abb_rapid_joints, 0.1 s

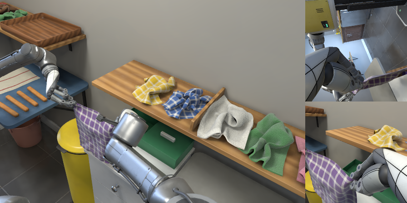R joints 77 71 -90 131 38 -28 91, 567 -79 1028, -9 48 -87, 91 40 13, 0, tips 18 46 135, 28 55 136, 8 51 135, -11 47 60. L joints 31 56 -14 116 124 -76 -122, 540 162 1026, 43 -75 -50, 87 50 0, 0, tips 18 -45 135, 26 -56 136, 7 -51 135, -11 -46 60. Torso joints 725. Base. Camera 162 -571 1637, 62 51 -60, 67 -74 7
T_ROB_R: MoveAbsJ [77.3,71.2,-90.4,130.7,38.4,-27.6,91.5], vmax, fine, tool0;
T_ROB_R: g_MoveTo 0.0;
T_ROB_R: Set_thumb [17.8,46.4,134.5];
T_ROB_R: Set_index [28.1,54.6,135.9];
T_ROB_R: Set_middle [7.9,51.5,135.5];
T_ROB_R: Set_ring [-10.7,47.1,60.0];
T_ROB_L: MoveAbsJ [30.9,55.5,-14.5,115.8,124.0,-75.7,-121.9], vmax, fine, tool0;
T_ROB_L: g_MoveTo 0.0;
T_ROB_L: Set_thumb [17.6,-45.4,135.0];
T_ROB_L: Set_index [25.5,-55.9,136.0];
T_ROB_L: Set_middle [7.0,-51.0,135.1];
T_ROB_L: Set_ring [-10.9,-46.3,60.1];
Set_torso [724.7];
Set_base [0.0,0.0,0.0];

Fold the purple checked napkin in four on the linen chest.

T_ROB_R: MoveAbsJ [75.0,70.7,-89.1,131.2,35.3,-29.0,93.1], vmax, fine, tool0;
T_ROB_R: g_MoveTo 0.3;
T_ROB_R: Set_thumb [20.5,67.8,124.9];
T_ROB_R: Set_index [22.2,41.7,130.2];
T_ROB_R: Set_middle [5.3,40.2,129.7];
T_ROB_R: Set_ring [-10.7,47.2,60.0];
T_ROB_L: MoveAbsJ [30.1,55.7,-14.3,115.8,124.0,-75.9,-122.6], vmax, fine, tool0;
T_ROB_L: g_MoveTo 0.2;
T_ROB_L: Set_thumb [20.5,-69.1,125.1];
T_ROB_L: Set_index [22.4,-44.1,131.3];
T_ROB_L: Set_middle [5.3,-40.9,129.8];
T_ROB_L: Set_ring [-10.9,-46.2,60.4];
Set_base [0.1,0.0,0.0];
